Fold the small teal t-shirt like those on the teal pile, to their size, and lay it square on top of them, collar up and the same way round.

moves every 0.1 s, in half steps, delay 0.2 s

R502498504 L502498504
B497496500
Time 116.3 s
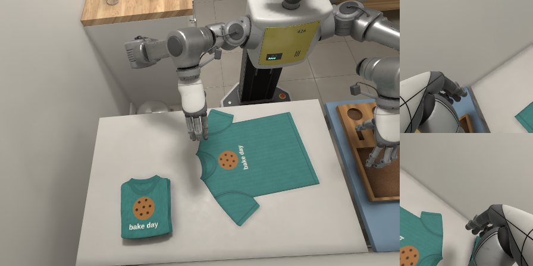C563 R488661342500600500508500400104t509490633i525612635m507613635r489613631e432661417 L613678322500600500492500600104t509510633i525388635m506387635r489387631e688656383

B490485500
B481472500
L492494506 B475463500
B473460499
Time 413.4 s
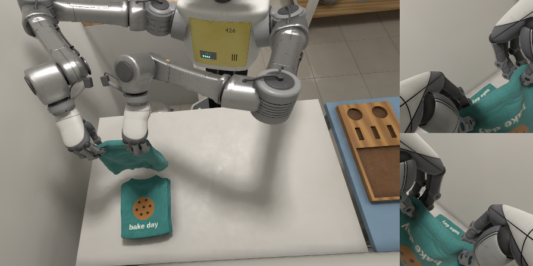C563 R410660322510599502522500403001t518546632i525563636m507564636r488557631e363614426 L440660324490600500505500600001t518452632i527435636m507435636r489442632e535619332

Rt505537478 Lt505465479
Rt505537478 Lt505465479
Rt505537478 Lt505465479
Rt505537478 Lt505465479
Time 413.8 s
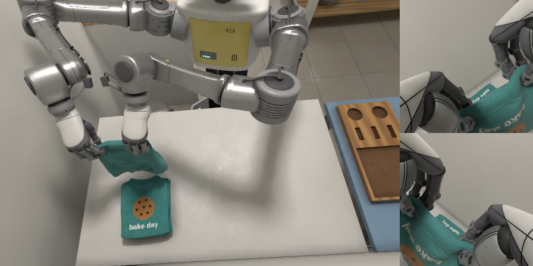C563 R410660322510599502522500403001t518546632i525563636m507564636r488557631e363614426 L440660324490600500505500600001t518452632i527435636m507435636r489442632e535619332

Rt505537478 Lt505465479
Rt505537478 Lt505465479
Rt505537478 Lt505465479
Rt505537478 Lt505465479
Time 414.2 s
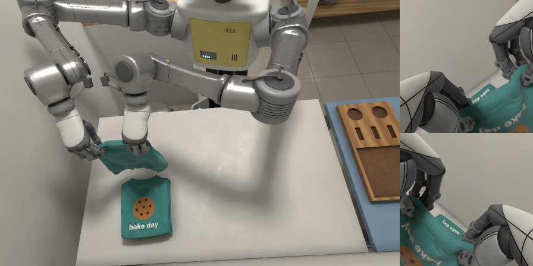C563 R410660322510599502522500403001t518546632i525563636m507564636r488557631e363614426 L440660324490600500505500600001t518452632i527435636m507435636r489442632e535619332

Rt505537478 Lt505465479
Rt505537478 Lt505465479
Rt505537478 Lt505465479
Rt505537478 Lt505465479
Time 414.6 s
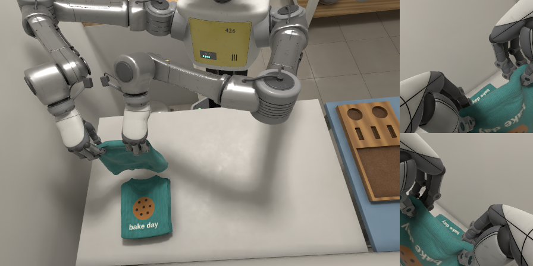C563 R410660322510599502522500403001t518546632i525563636m507564636r488557631e363614426 L440660324490600500505500600001t518452632i527435636m507435636r489442632e535619332

Rt505537478 Lt505465479
Rt505537478 Lt505465479
Rt505537478 Lt505465479
Rt505537478 Lt505465479
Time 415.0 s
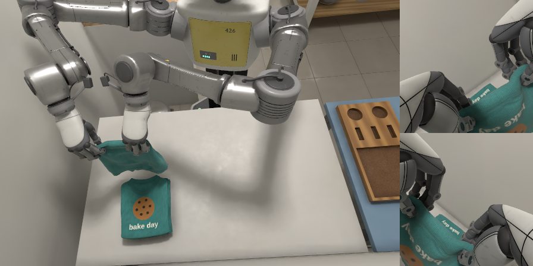C563 R410660322510599502522500403001t518546632i525563636m507564636r488557631e363614426 L440660324490600500505500600001t518452632i527435636m507435636r489442632e535619332

Rt505537478 Lt505465479
Rt505537478 Lt505465479
Rt505537478 Lt505465479
Rt505537478 Lt505465479
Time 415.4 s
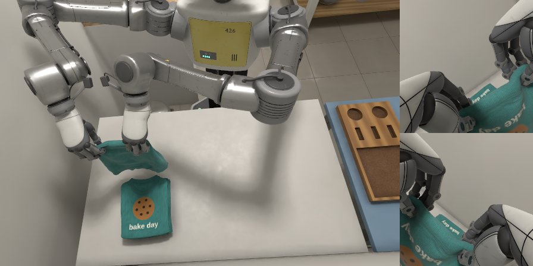C563 R410660322510599502522500403001t518546632i525563636m507564636r488557631e363614426 L440660324490600500505500600001t518452632i527435636m507435636r489442632e535619332

Rt505537478 Lt505465479
Rt505537478 Lt505465479
Rt505537478 Lt505465479
Rt505537478 Lt505465479
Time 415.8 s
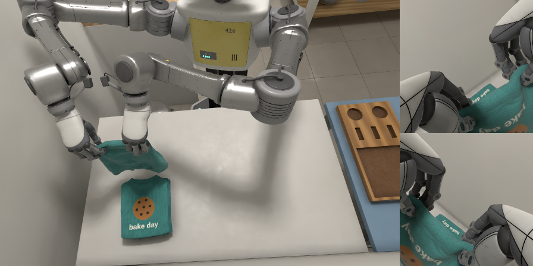C563 R410660322510599502522500403001t518546632i525563636m507564636r488557631e363614426 L440660324490600500505500600001t518452632i527435636m507435636r489442632e535619332

R502498502t505537478 Lt505465479
R500500502t505537478 L500502502t505465479
R500504500500498500500t505537478 L500506502500498500500t505465479
R498508498500496500500t505537478 L498508500500496500500t505465479
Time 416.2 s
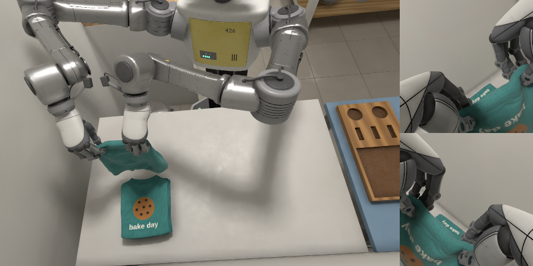C563 R410660322510599502522500403001t518546632i525563636m507564636r488557631e363614426 L440660324490600500505500600001t518452632i527435636m507435636r489442632e535619332

R497510497500494500500t505537478 L496512499500496500500t505465479
R497514495500494502500t505537478 L495516497500494502500t505465479
R496518491498494502500t505537478 L497520497500494502500t505465479
R497520488t505537478 L499522494500496500500t505465479
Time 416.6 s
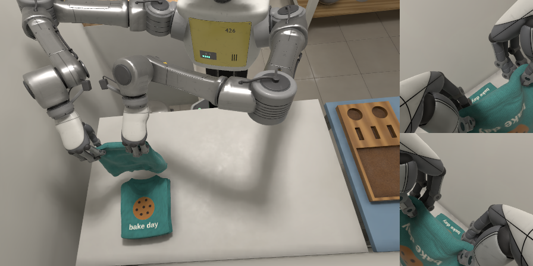C563 R409663320510599503526500403001t518546632i525563636m507564636r488557631e362615425 L439663323490600500501500600001t518452632i527435636m507435636r489442632e533621332

R499522486500498500500t505537478 L500524492500496500500t505465479
R501524484500498500500t505537478 L502524491t505465479
R504524481t505537478 L503524487t505465479
R507524478t505537478 L506526478t505465479
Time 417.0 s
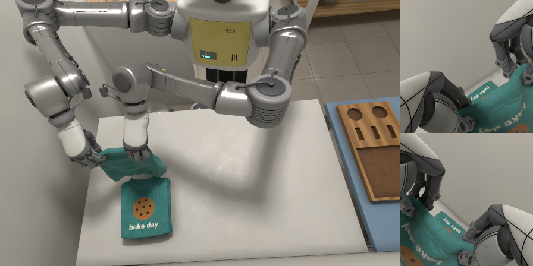C563 R408668317510599503528500404001t518546632i525563636m507564636r488557631e362616423 L438668321490600500499500600001t518452632i527435636m507435636r489442632e532623332

R509526474t505537478 L508526472t505465479
R508526472t505537478 L508526472t505465479
R507526474t505537478 L508526472t505465479
R507526474t505537478 L509526474t505465479
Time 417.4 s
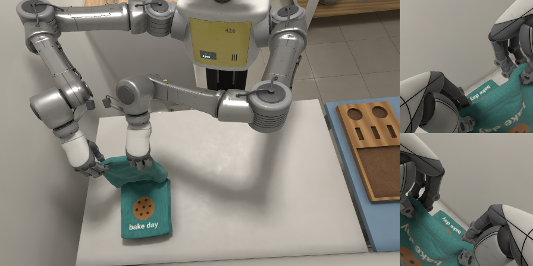C563 R409675311510599503529500404001t518546632i525563636m507564636r488557631e363620416 L439675315490600500499500600001t518452632i527435636m507435636r489442632e533629331

R507526474t505537478 L507526476t505465479
R509526474t505537478 L507524474t505465479e505512497
R507526474t505537478e511510467 L506524472t505465479
R509526474t505537478 L509526474t505465479
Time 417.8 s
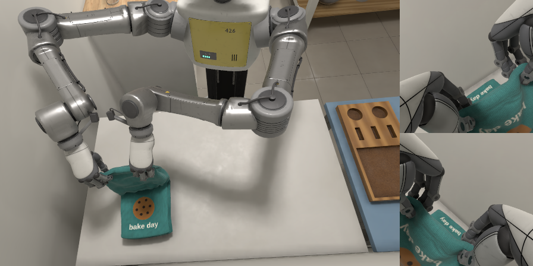C563 R410681305510599503529500404001t518546632i525563636m507564636r488557631e365623410 L440682309490600500499500600001t518452632i527435636m507435636r489442632e535632329

R508524472t505537478 L509526474t505465479
R506526472t505537478 L508524472t505465479
R506524472t505537478 L506524472t505465479
R506522472t505537478 L507524474t505465479
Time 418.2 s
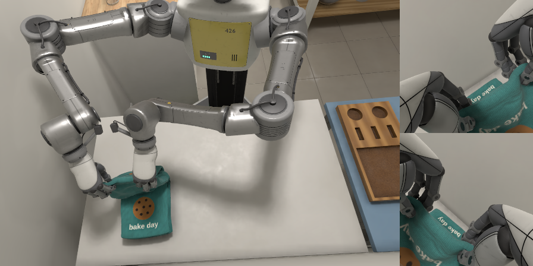C563 R411688298510599503529500404001t518546632i525563636m507564636r488557631e367625403 L441688302490600500499499600001t518452632i527435636m507435636r489442632e536636329

R508524472t505537478 L509524474t505465479
R508524472t505537478 L508524472t505465479
R508524472t505537478 L508522472t505465479
R509522474t505537478 L507520474t505465479
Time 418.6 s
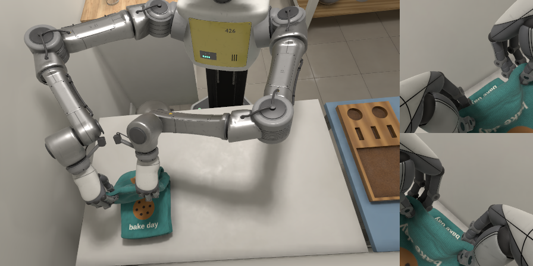C563 R412693291510599503529500404001t518546632i525563636m507564636r488557631e370629397 L442693296490600500499499600001t518452632i527435636m507435636r489442632e537640328

R507518476t505537478 L507518476t505465479
R506514480t505537478 L506516480t505465479
R505510487t505537478 L505512487t505465479
R504506491t505537478 L504506491t505465479
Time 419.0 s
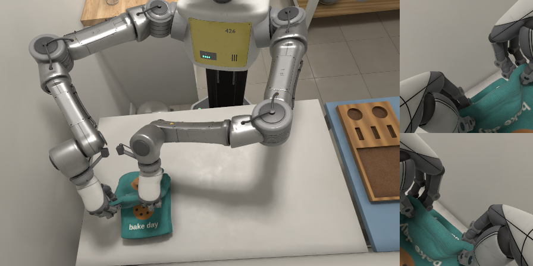C563 R413698285510599503529500404001t518546632i525563636m507564636r488557631e373633391 L443698290490600500499499600001t518452632i527435636m507435636r489442632e537643328

R503502495t505537478 L503502495t505465479
Rt505537478 Lt505465479
Rt505537478 Lt505465479
Rt505537478 Lt505465479
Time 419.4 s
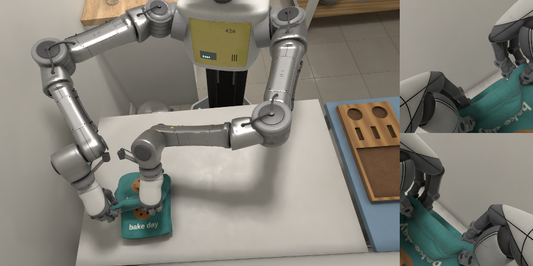C563 R413699284510599503528500404001t518546632i525563636m507564636r488557631e373634390 L443699288490600500499500600001t518452632i527435636m507435636r489442632e537644328

Rt505537478 Lt505465479
Rt505537478 Lt505465479
Rt505537478 Lt505465479
Rt505537478 Lt505465479
Rt505537478 Lt505465479
Rt505537478 Lt505465479
Rt505537478 Lt505465479
Rt505537478 Lt505465479
Rt505537478 Lt505465479
Rt505537478 Lt505465479
Rt505537478 Lt505465479
Rt505537478 Lt505465479
Rt505537478 Lt505465479
Rt505537478 Lt505465479
Rt505537478 Lt505465479
Rt505537478 Lt505465479
Rt505537478 Lt505465479
Rt505537478 Lt505465479
Rt505537478 Lt505465479
R502498500t505537478 L504498499t505465479
R503500497t505537478 L505500497t505465479
R505504493t505537478 L504504491t505465479
R505506487t505537478 L505508487t505465479e496500501
R506510480500498500500t505537478 L506510482t505465479e496506499
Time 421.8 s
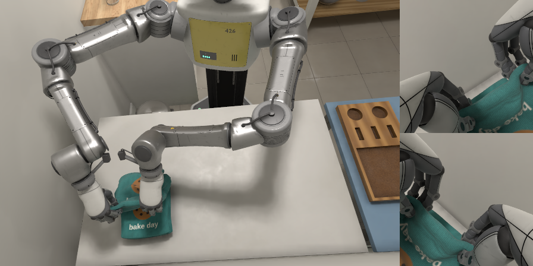C563 R413700283510599503529500404001t518546632i525563636m507564636r488557631e374634389 L443700287490600500499500600001t518452632i527435636m507435636r489442632e537644328

R507514476t505537478 L507510476498500500500t505465479e494512499
R507516474t505537478 L507516474t505465479
R506516472t505537478 L508516472t505465479
R506516472t505537478 L508518472t505465479
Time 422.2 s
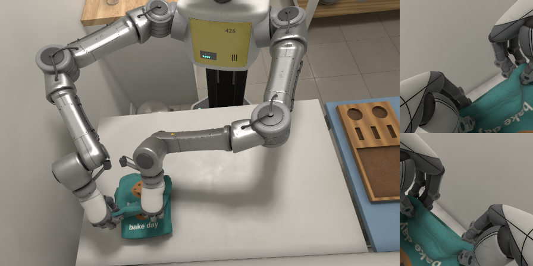C563 R414703277510599503530500404001t518546632i525563636m507564636r488557631e378637384 L444703282490600500499500600001t518452632i527435636m507435636r489442632e537646328

R508518472t505537478e530516467 L508518472t505465479
R508518472t505537478 L508518472t505465479
R508516472t505537478 L508518472t505465479
R507518474t505537478 L509518474t505465479
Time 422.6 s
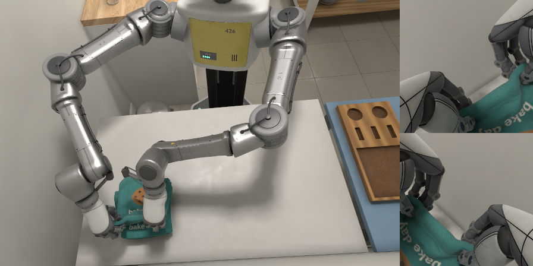C563 R415708270510599503530500404001t518546632i525563636m507564636r488557631e383640378 L445708275490600500499500600001t518452632i527435636m507435636r489442632e536649328

R507518476t505537478 L507518474t505465479
R506514478t505537478 L506514478t505465479
R504512483t505537478 L506512482t505465479
R506508489t505537478 L506508489t505465479
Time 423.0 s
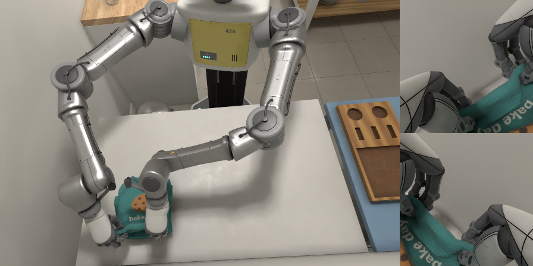C563 R416712264510599503529500404001t518546632i525563636m507564636r488557631e388644372 L446712269490600500499500600001t518452632i527435636m507435636r489442632e535652329

R505506493t505537478 L505504493t505465479
R503504497t505537478 L503502497t505465479
Rt505537478 Lt505465479
Rt505537478 Lt505465479
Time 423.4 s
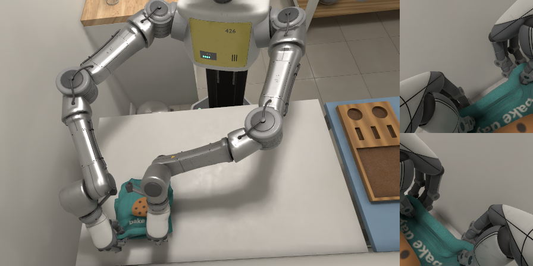C563 R416713262510599503529500404001t518546632i525563636m507564636r488557631e390646370 L447713267490600500499500600001t518452632i527435636m507435636r489442632e534653329

Rt505537478 Lt505465479
Rt505537478 Lt505465479
Rt505537478 Lt505465479
Rt505537478 Lt505465479
Rt505537478 Lt505465479
Rt505537478 Lt505465479
Rt505537478 Lt505465479
Rt505537478 Lt505465479
Rt505537478 Lt505465479
R504502501t504530484i497477490m499486494r500501500 L502500500t503471485i495525490m499514494r500501500
R504504499500502500500t501513495i498487496m499492497r500503500 L502502498t500489495i497514495m499508496r500498500
R503504497t499494501i498500499m499500498r500508500 L502502498t498508502i496502499m499501498r500493500
R503502497t499494502i497499499m499497498r500504500 L503500495t499507502m499504498r500497499
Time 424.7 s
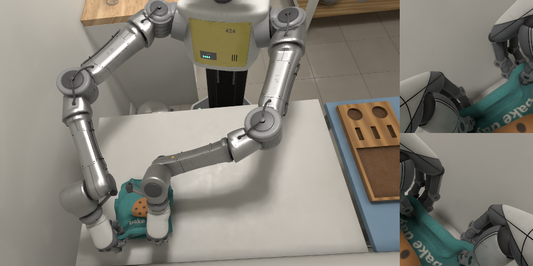C563 R416714262510599503529500404002t518545632i527562636m507564637r488558631e391646370 L446714266490600500498500600002t518454632i531437636m507435637r489441632e534654329

R503502497t498491502i499501499m500500499r500505500 L503500495t498510502i497499499m500500499r500496499
R503500497t499493502 L503498495t499508502i498500500r500499500
R502500498t498490501i500505500m500505500r500505500 L503498495t498511502i498496500m500495500r500495500
R501498496t499493501i500501500m500502500r500501500 L503498495t499508501i500499500m500498500r500498500
